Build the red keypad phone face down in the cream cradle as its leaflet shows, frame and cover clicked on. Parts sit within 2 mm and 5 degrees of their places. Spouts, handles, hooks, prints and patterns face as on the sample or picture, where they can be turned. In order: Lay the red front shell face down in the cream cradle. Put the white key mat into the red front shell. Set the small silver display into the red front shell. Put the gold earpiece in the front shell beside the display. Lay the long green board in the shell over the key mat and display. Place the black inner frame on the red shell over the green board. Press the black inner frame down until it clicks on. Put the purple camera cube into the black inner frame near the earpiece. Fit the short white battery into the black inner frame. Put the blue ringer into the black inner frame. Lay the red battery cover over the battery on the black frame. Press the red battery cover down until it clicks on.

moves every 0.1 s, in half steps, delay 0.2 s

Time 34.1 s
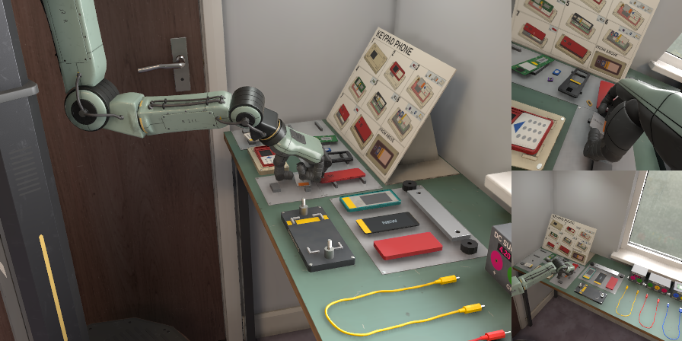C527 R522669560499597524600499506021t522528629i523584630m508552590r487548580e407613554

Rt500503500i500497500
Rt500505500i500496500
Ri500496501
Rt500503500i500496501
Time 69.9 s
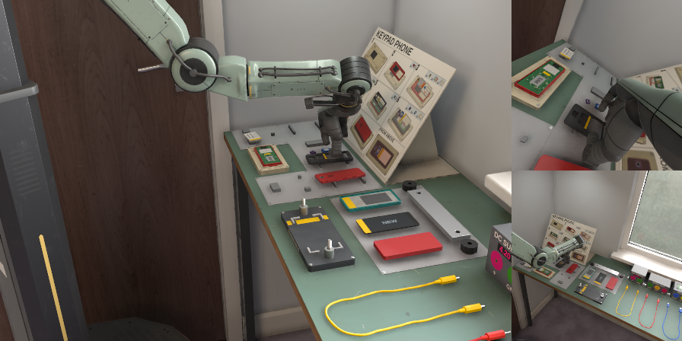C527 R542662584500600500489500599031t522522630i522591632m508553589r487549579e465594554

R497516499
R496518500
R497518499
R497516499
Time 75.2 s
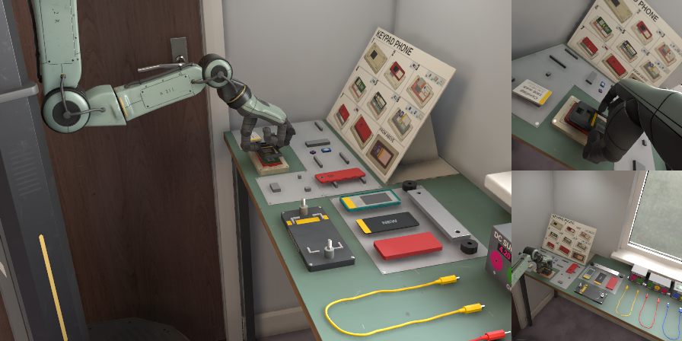C527 R503663589500600500598500521026t522525629i522588630m508553580r487550571e393613550

R500502500503500501500
R500504500505500502500
R499506503510500501500
R499508503512500500500
R499508503510500501500
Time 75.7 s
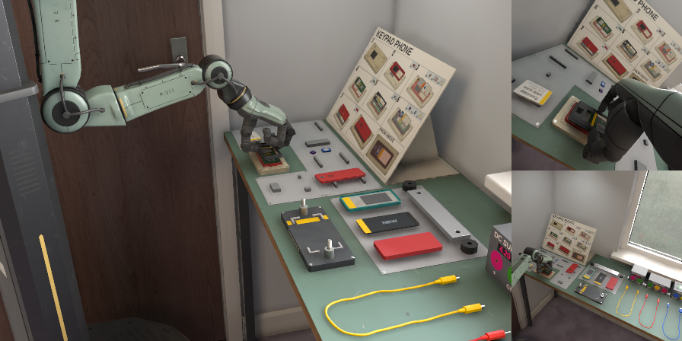C527 R503663589499600502598500520026t522525629i522588630m508553580r487550571e393613550

R499506503510500501500
R501504502507500501500
R500502500505500502500
hold
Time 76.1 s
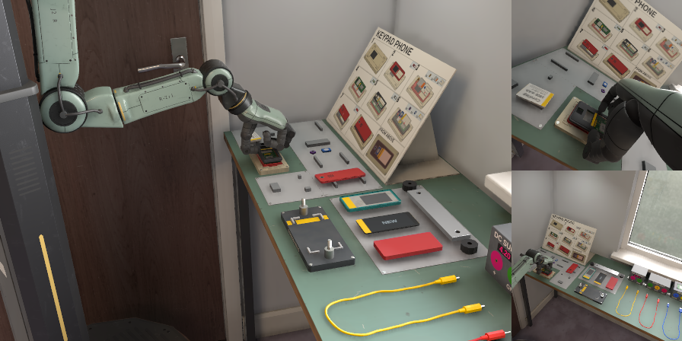C527 R502664590499600509598499521026t522525629i522588630m508553580r487550571e392613550

R500500500500500500500
hold
hold
R500502500
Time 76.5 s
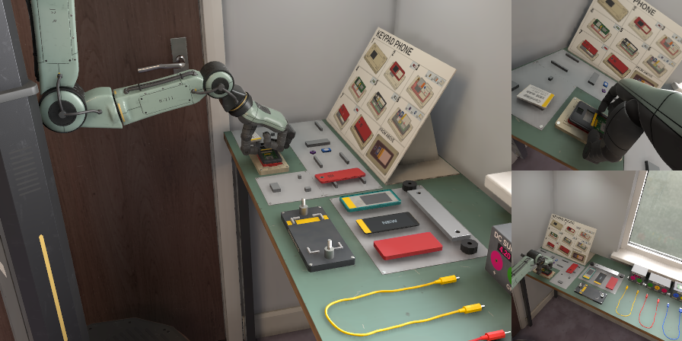C527 R502665590498599512598499521026t522525629i522588630m508553580r487550571e392613550

hold
R500504500
R500504500
hold
R500502500
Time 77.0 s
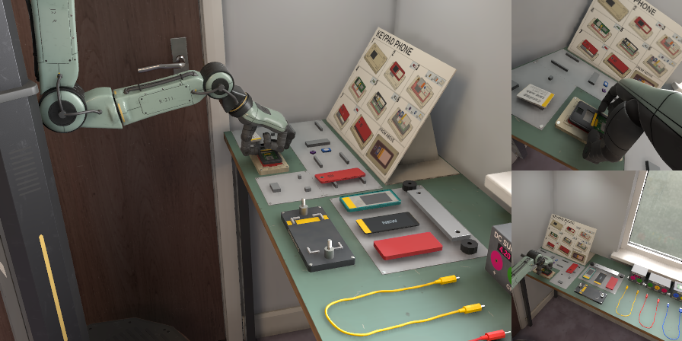C527 R502666590498599512598499521026t522525629i522588630m508553580r487550571e392613550

hold
hold
hold
Rt500502500i500498500
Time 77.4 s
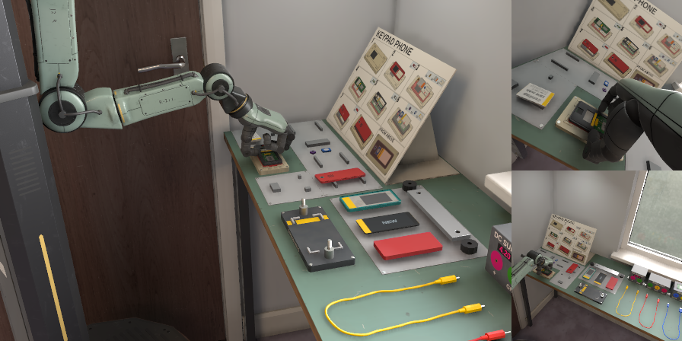C527 R502666590498599512598499521027t522525629i522588631m508553580r487550571e392613550

Rt500501500i500499500
Rt500499500i500501500
hold
Rt500498500i500502500
Rt500497501i500502501m500500503r500499503
Rm500500506r500499505
Rm500500507r500499506
R500496500m500500505r500499505
R499492503497500499500m500500503
R500490504492500498500r500500502
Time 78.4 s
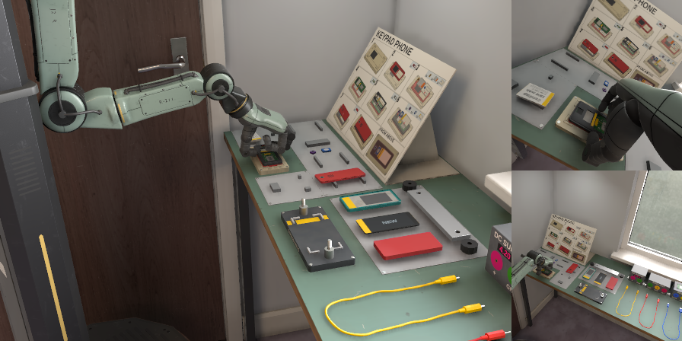C527 R502666590498599512598499521031t522522630i522590632m508553586r487549576e392613550

R499492507485500497500
R500494509485500497500
R499498507487500498500m500500501
R499500503493500499500
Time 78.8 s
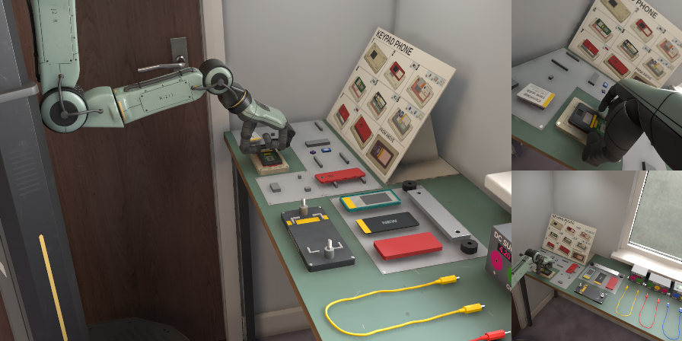C527 R502664591499600508598499521031t522522630i522590632m508552589r487548579e392613550

hold
R500500500
hold
hold
Rt500504499i500497499
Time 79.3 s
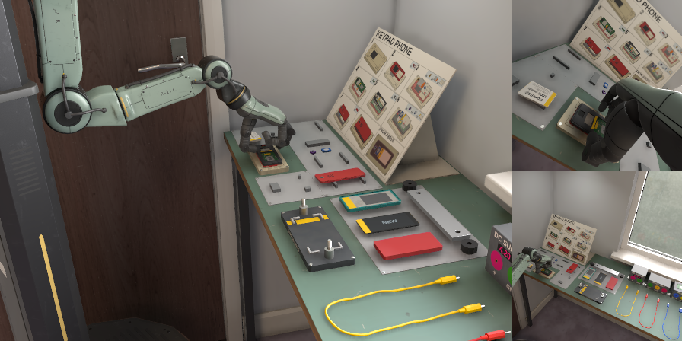C527 R502664592500600500598500521031t522522630i522590632m508552590r487548579e394613549

R500502500t501507499i501493499
Rt500510499i501491499
R500502500t500509499i500495499
Rt500502500i501495500
R500502500
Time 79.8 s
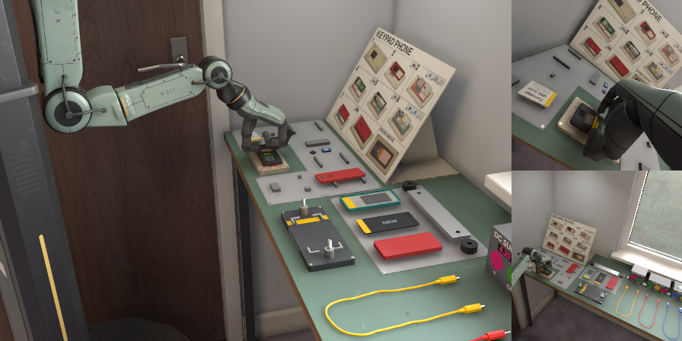C527 R502664592500600500598500521019t522530629i523583631m508552590r487548579e394613549

R500506500500498500500t500499500i500497500
R500512500t500502500
R499518498t500503499
R497528499t501504498i501495499m500500498r500500499
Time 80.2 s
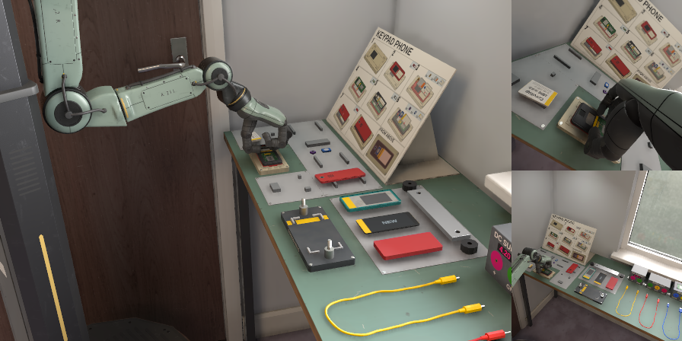C527 R502665592500600500598500521015t522531629i523579630m508552590r487548579e394613549

R497536499t501509497i502491497m500499496r500500496
R497544499t501510497i502489497
R495548498t501508500i501493499m500500496r500500496
R492552498t501503502i500498502m500500496r500500497
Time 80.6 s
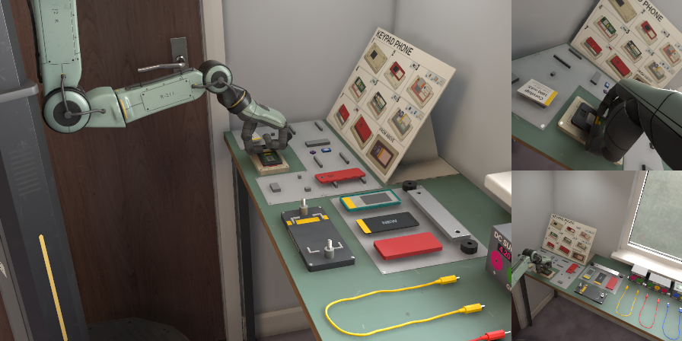C527 R503666592502600501598498521007t522536624i525573626m508552587r487549577e394613550

R489554497t500499504i499501504m500500496r500500497
R487556498t500496505i499503505m500500496r500501497
Rt500495506i499505506m500500496r500501497
Rt500494507r500501497
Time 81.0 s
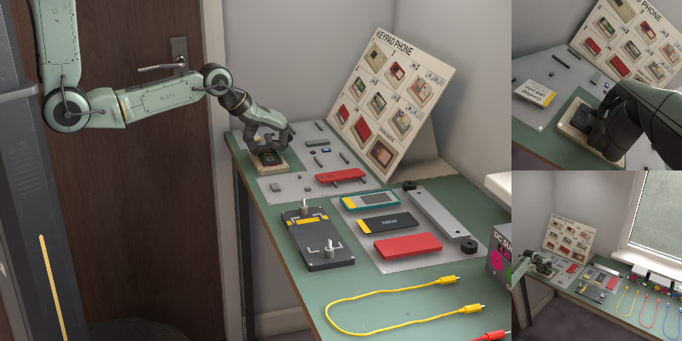C527 R504667592503600502598497521000t523542621i525570623m508552582r487549573e394613550

Rt500493507i498506507m500501498r500501498
Rm500501501r500501501
Rt500492507i498506507m500501503r500500503
R487554498i498506506m500500504r500499503
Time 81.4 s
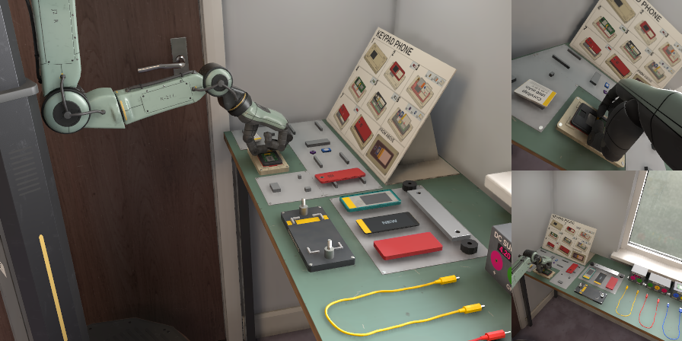C527 R504667592503600502598497521000t522542621i525571623m508553578r487550570e394613550

R487548498t500491507i498507506m500500504r500499504
R487538498t500490507i498509506r500499505
R489524497t500489507i498509506m500500503r500499506
R489510497t500488507i498510507r500499505
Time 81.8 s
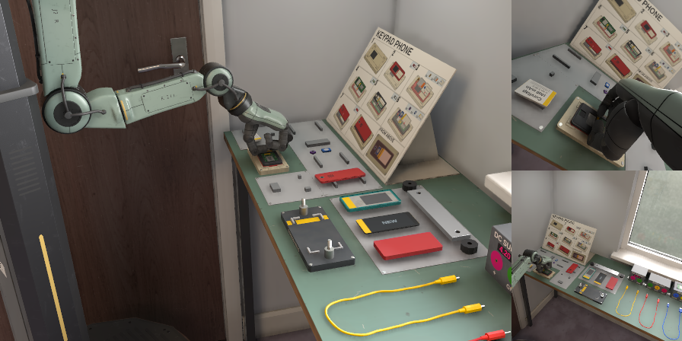C527 R504667592502600502598498521000t522543622i525571623m508553583r487549574e394613550

R490498499t500487507i498510508m499500506
R495492498t500488506i498510507
R497490499t500491504i498509505
R500492500t500499501
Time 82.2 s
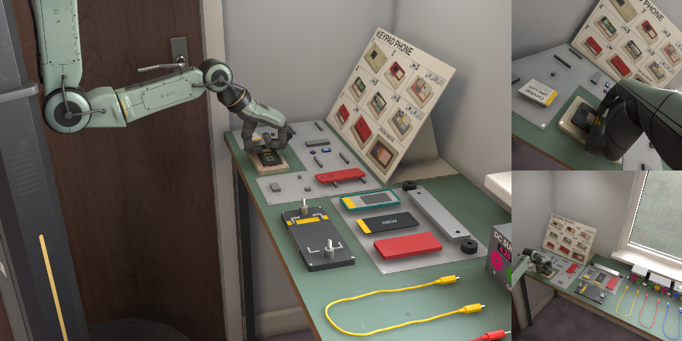C527 R502666592500600501598499521011t522535627i524578628m508553586r487548580e394613550

Rt500503499i499502501
Rt500504498i501496498
Rt500503498i501495497
Rt500502499
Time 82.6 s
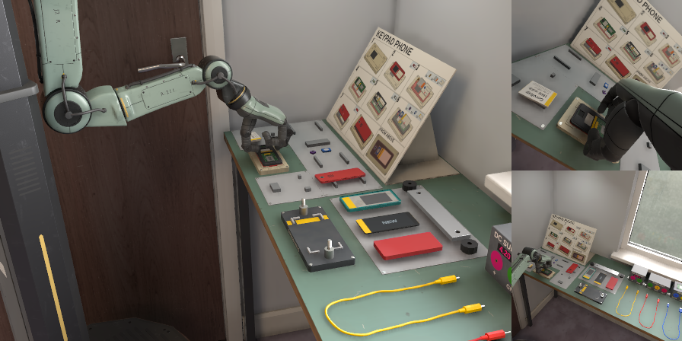C527 R502664592500600500598500521021t522529630i522586633m507553590r487548580e393613549

R500498500t500499500i501497499
R503492501t500502500i501495500
R507484501500498500500t500506500
R524476503500494500500t500504500i500495500
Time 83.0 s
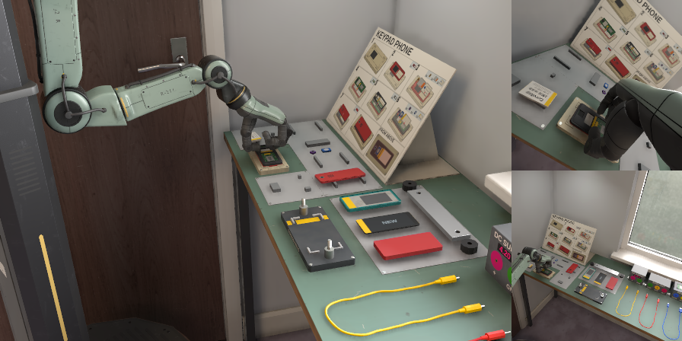C527 R502664592500600500598500521017t522531629i523581631m507553590r487548580e393613549

R548474503500488500500t500503500i500495500
R572482506500480500500t500501500
R590494510500474500500t500502500i500498500
R594506510500472500500t500503500
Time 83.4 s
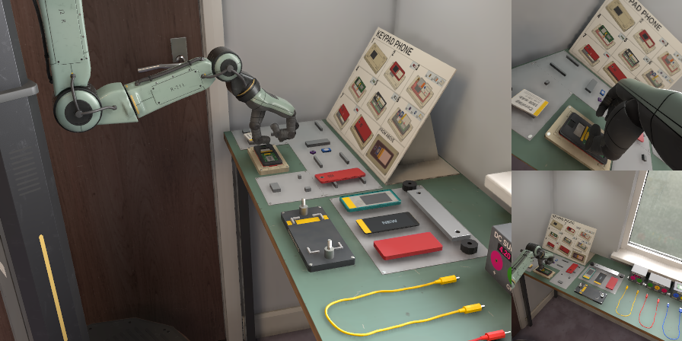C527 R510659592500600500596500528009t522536629i524575631m507553590r487548580e399613552

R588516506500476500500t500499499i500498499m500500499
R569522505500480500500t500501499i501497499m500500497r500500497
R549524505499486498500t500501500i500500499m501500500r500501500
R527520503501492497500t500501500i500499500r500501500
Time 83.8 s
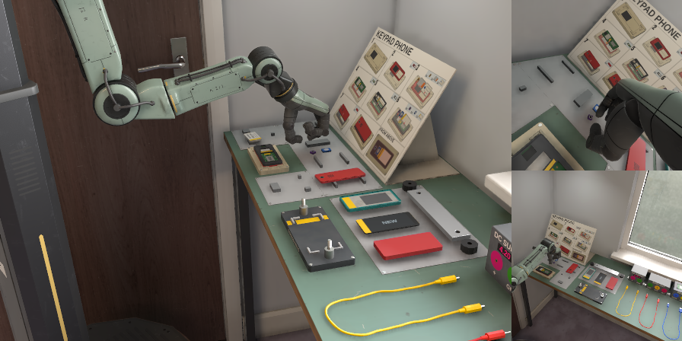C527 R529661594499600500589501546006t523537628i524573630m508553589r487548580e419612557

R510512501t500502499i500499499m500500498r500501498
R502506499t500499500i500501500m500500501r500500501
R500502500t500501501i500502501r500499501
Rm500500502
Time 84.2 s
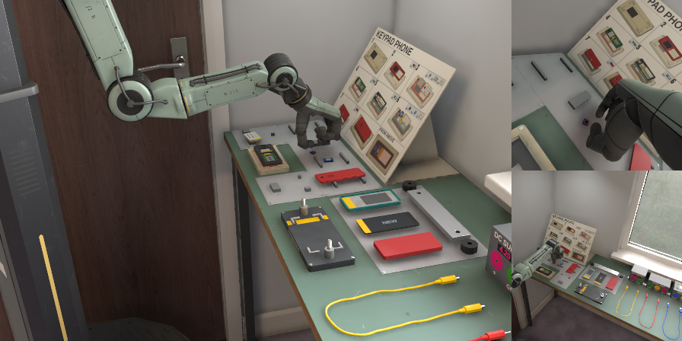C527 R535664594500600500586500551004t523539628i524572630m508553589r487549579e427611558

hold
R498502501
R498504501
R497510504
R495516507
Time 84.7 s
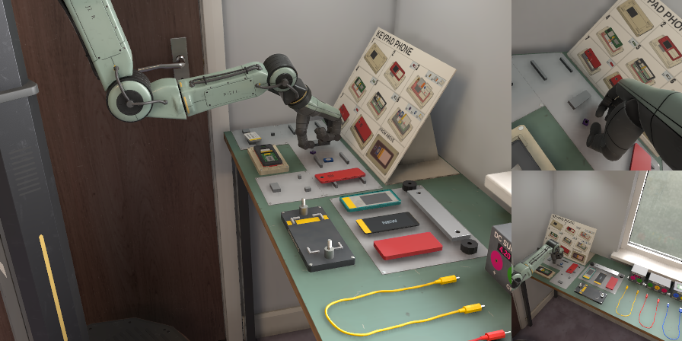C527 R535664594500600500586500551004t523539629i524574631m508552590r487548580e427611558

R493520508
R495518507
R497516506
R497510504
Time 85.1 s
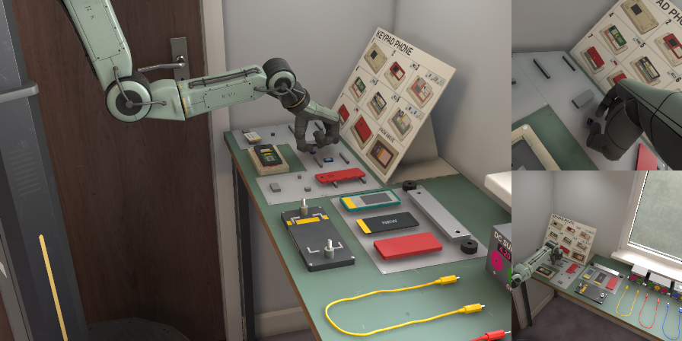C527 R534668596500600500586500551004t523540629i524574631m508552590r487548580e426611558

R497506504
hold
R500502500
hold
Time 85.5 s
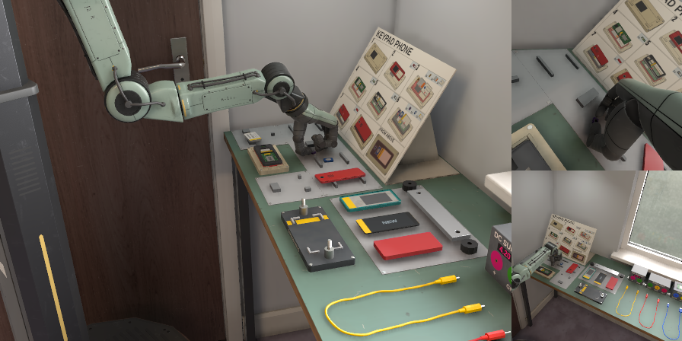C527 R533670597500600500586500551004t523540629i524574631m508552590r487548580e425611558

hold
Rt500502500i500498500
Rt499505500i500495500
hold
Rt500504500i501495500
Rt500499500i500499500
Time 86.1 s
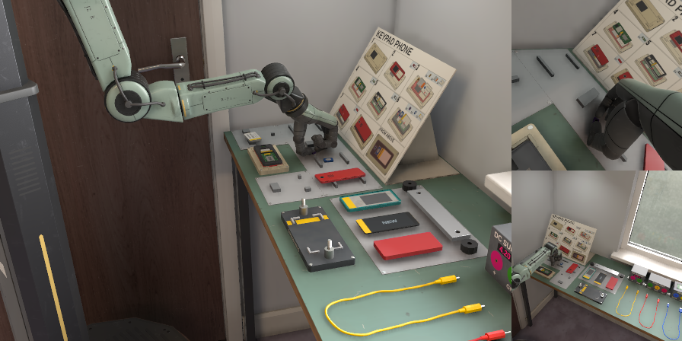C527 R533670597500600500586500551001t522541629i524572631m508552590r487548580e425611558

Rt501501498i501497498m500500498r500500499
Rm500499496r500500496
R500500500t500503498i500497498
Rt500503499i500497499m500500496r500500496
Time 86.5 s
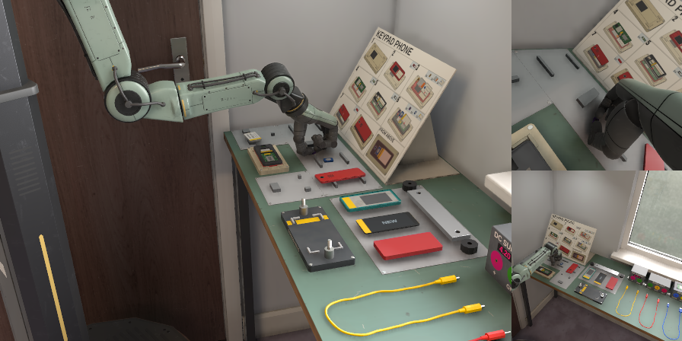C527 R533670597500600500586500551000t522543628i525569630m508553589r487548579e425611558

Rm500500496r500500497
Rm500500496r500501497
R500498500m500500497r500501497
R500488500
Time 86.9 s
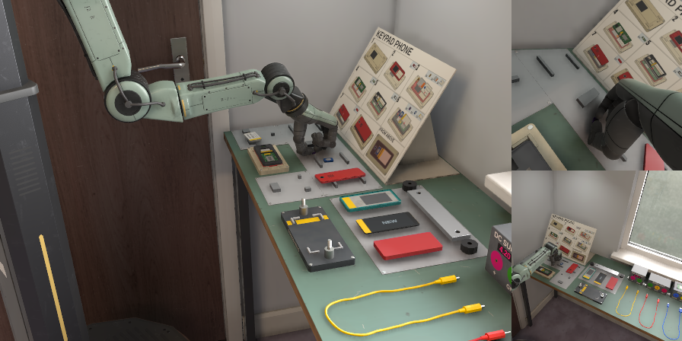C527 R533670597500600500586500551000t522543628i524569631m508552583r487548574e425611558

R500476500500498500500
R498464501
R496456502500496500500i500498499m500501499r500501500
R489460501500490500500t500502499m500501500
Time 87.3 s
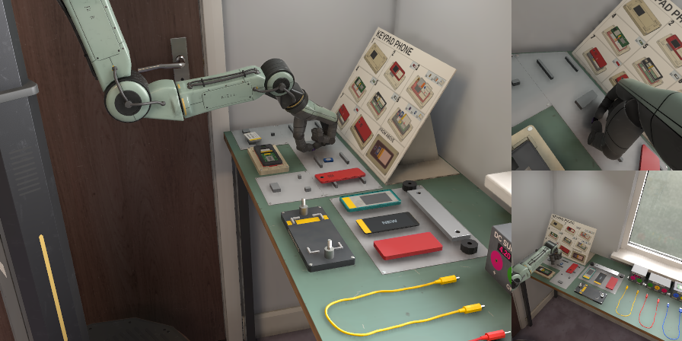C527 R533668597500600500586500552000t522543628i524569631m508552581r487549572e425611558

R482468501500482500500r500500501
R474480503498472501500m500500501
R468490504499466503500m500500501
R466496505501464502500
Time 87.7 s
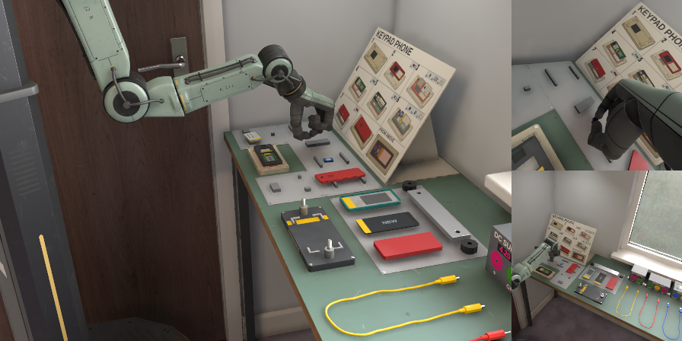C527 R530658597501600500580499560000t522543628i524569631m508553581r487550572e425612558

R463500504501462502500
R463500504501462502500
R464500506500464500500t501503499
R464502506500464500500m500500499r500501499
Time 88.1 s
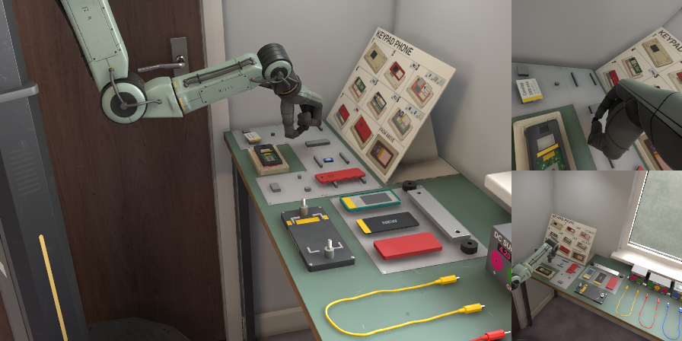C527 R522658598500600500560500580000t522543628i524569631m508553581r487549572e424612557

R465502503501462502500
R465500503499462503500
R465500503499464503500i500497499
R464502506501464502500
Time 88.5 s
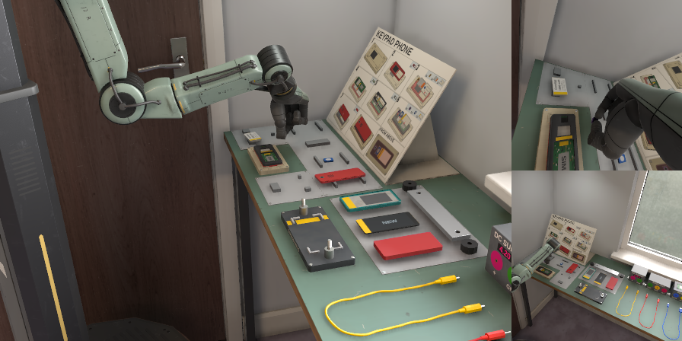C527 R514658599501600500534500594000t522543628i524569631m508553581r487550572e424612557

R464506506501464502500
R466512505501464502500
R470516503500468500500
R476518502500474500500
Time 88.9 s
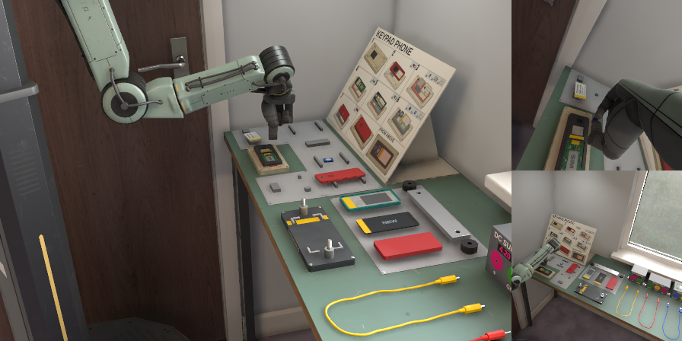C527 R506659601500600500507500600000t522543629i524569631m508553581r487550572e425612557

R482518501499482503500
R492512502498490501500
R496508502500496500500
hold
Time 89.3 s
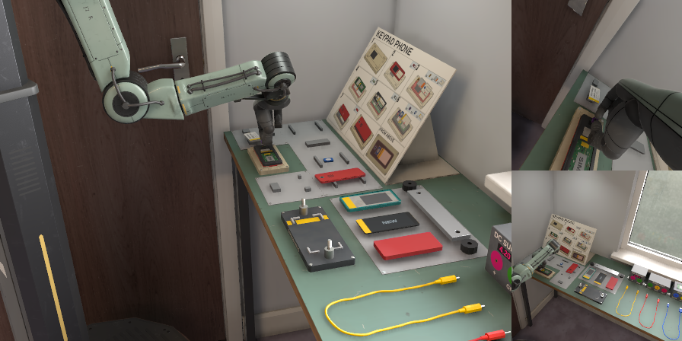C527 R502662601500600500489500599000t522543629i524569631m508553581r487550572e425611557

hold
hold
R500502500499500503500
R502504499498500505500
R503504501498500505500
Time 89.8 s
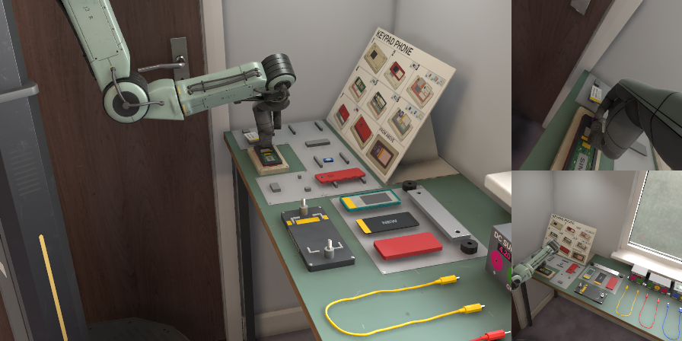C527 R501663601500600500488500599000t522543629i524569631m508553581r487550572e425611557

R503504501498502505500
R500504500500502504500
R500504500
hold
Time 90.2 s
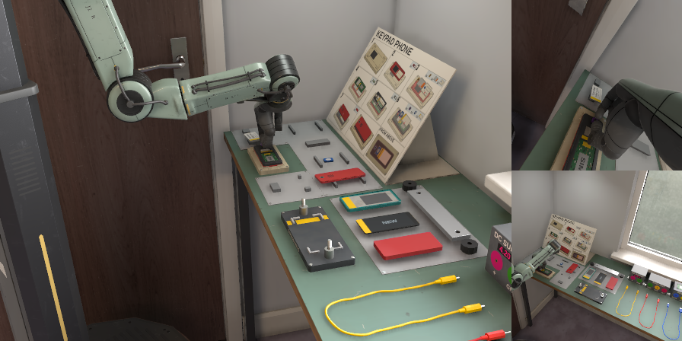C527 R501664601497600499489500599000t522543629i524569631m508553581r487550572e428611558

hold
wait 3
R500502500
hold
R500502500
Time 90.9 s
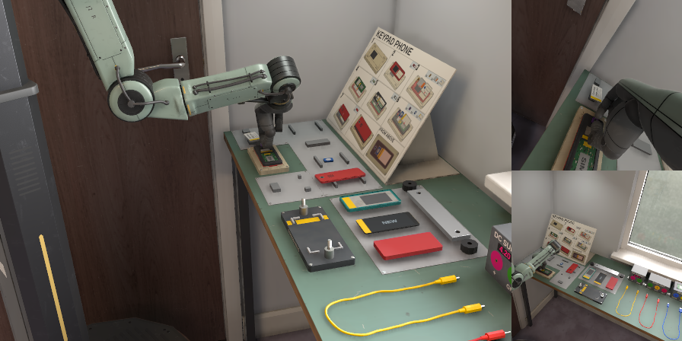C527 R501665601495600499489500599000t522543629i524569631m508553581r487550572e428611558

hold
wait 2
Rt500501500i500498499
Rt499500500i500499500
Rt500499500i500501500
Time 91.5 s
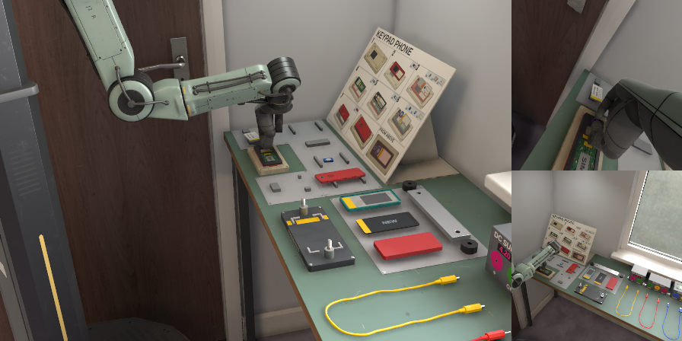C527 R502665601495600499489500599000t522543629i524569631m508553581r487550572e428611558

hold
Rt501498500i500503500
Rt500498500i499504500m500500504r500499504
Rm500499506r500498506
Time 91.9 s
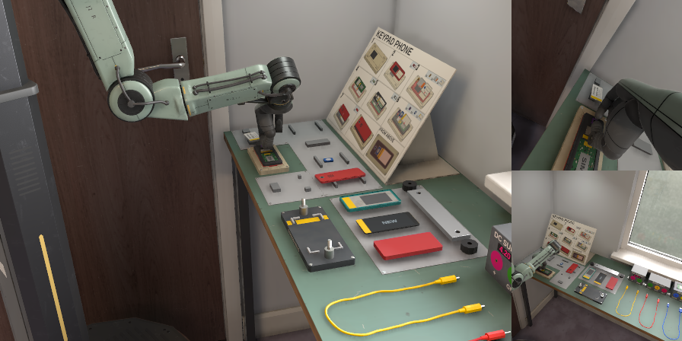C527 R502665601495600499489500599000t522542629i524569631m508553581r487550572e428611558

Rm500500507r500499506
Rm500499504r500499504
Rm500500503
hold
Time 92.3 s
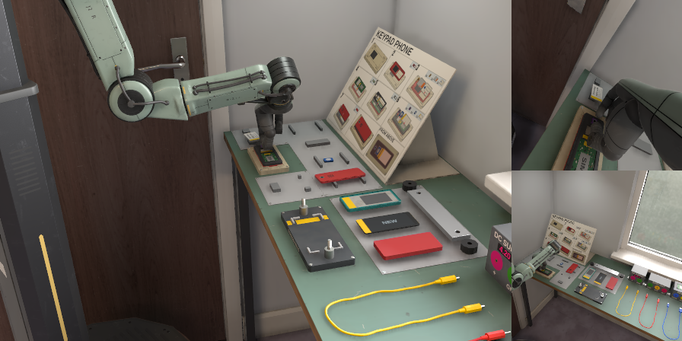C527 R502665601495600499489500599003t522540629i524573631m508552586r487549577e428611558

Rr500500501
hold
R500494500t500496500i500503500
R500486500t500493500i499506499
R499476503500498500500t500490500i499509499
R498470508t500489501i499511500
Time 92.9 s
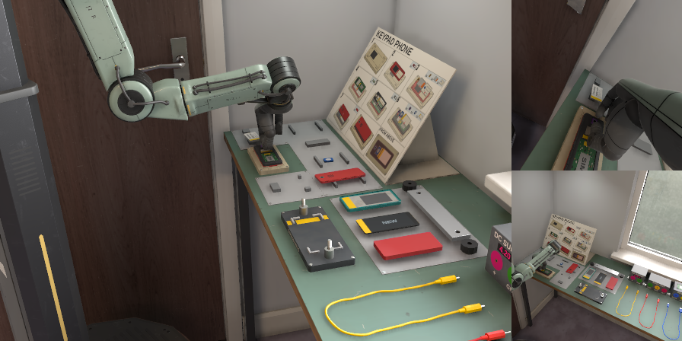C527 R501665601495600499489500599004t522540629i524574631m508552589r487548580e428611558

R492474523500492500500t500489500i499511500
R484482545501484497500t500492501i499508501
R479494562501480497500t499495501
R475506571501478497500
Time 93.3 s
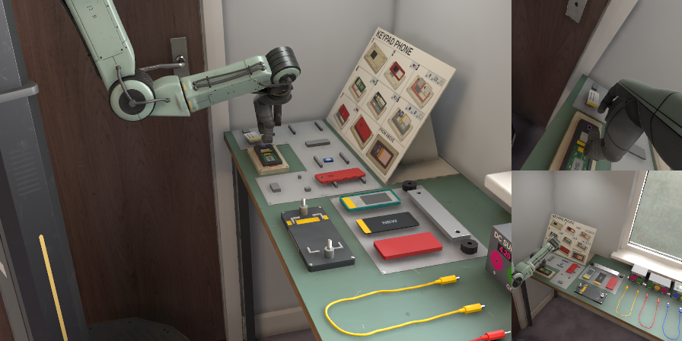C527 R501660602496600499488500599021t522528629i523584630m508552589r487548580e429611558

R477512565503480496500
R481514549503484496500
R490514531502488499500
R495510516502494499500
